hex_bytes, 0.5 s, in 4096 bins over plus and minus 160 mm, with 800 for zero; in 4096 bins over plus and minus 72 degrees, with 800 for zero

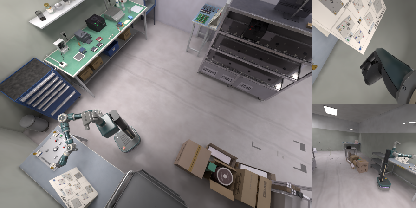R -1009 1465 -17, -90 22 -36, 38 1 -93, 0, tips 21 44 81, 17 47 124, 6 44 75, -10 40 67, -22 39 59. Base. Camera 2585, 1 91 42, 100 -1 0

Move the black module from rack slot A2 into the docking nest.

801800805800800800FFF8008008008008008008008008008008008008008008007292908A0
